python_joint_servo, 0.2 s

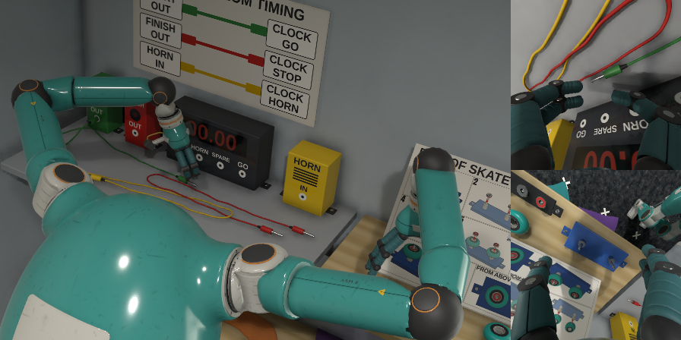R joints 121 125 -65 118 118 -107 -98, 332 -438 145, 0 1 -100, -57 82 1, 126, tips 0 -75 146, 12 74 147, -12 74 147. L joints 111 85 -66 116 103 -74 -74, 506 190 44, 18 -28 -94, 68 73 -9, 36, tips 0 29 129, 12 -25 131, -12 -24 131. Torso joints 343. Base. Camera -852 -671 1051, 76 38 -52, 49 -87 8
right.servo_j([2.104, 2.178, -1.134, 2.065, 2.060, -1.873, -1.702])
right.gripper.move(0.126)
right.move_thumb(0.000, -0.075, 0.146)
right.move_index(0.012, 0.074, 0.147)
right.move_middle(-0.012, 0.074, 0.147)
left.servo_j([1.934, 1.485, -1.151, 2.026, 1.791, -1.298, -1.297])
left.gripper.move(0.036)
left.move_thumb(0.000, 0.029, 0.129)
left.move_index(0.012, -0.025, 0.131)
left.move_middle(-0.012, -0.024, 0.131)
torso.move(0.343)
base.move(0.000, 0.000, 0.000)

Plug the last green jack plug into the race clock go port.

right.servo_j([2.103, 2.179, -1.136, 2.066, 2.059, -1.870, -1.703])
left.servo_j([1.951, 1.440, -1.162, 1.955, 1.829, -1.402, -1.517])
left.gripper.move(0.029)
left.move_thumb(0.000, 0.023, 0.129)
left.move_index(0.012, -0.022, 0.130)
left.move_middle(-0.012, -0.023, 0.131)
